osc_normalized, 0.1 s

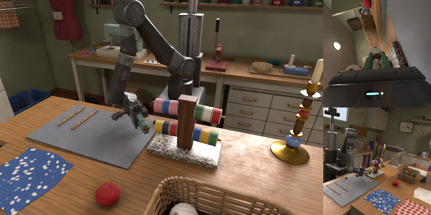R 546 -27 83, 73 67 -9, -17 5 -98, 23. Base. Camera 1212 255 570, -84 -27 -48, -31 95 0

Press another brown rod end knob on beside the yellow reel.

[0.000, 0.000, 0.000, 0.000, 0.000, 0.000, 1.00, 0.000, 0.000, 0.000]
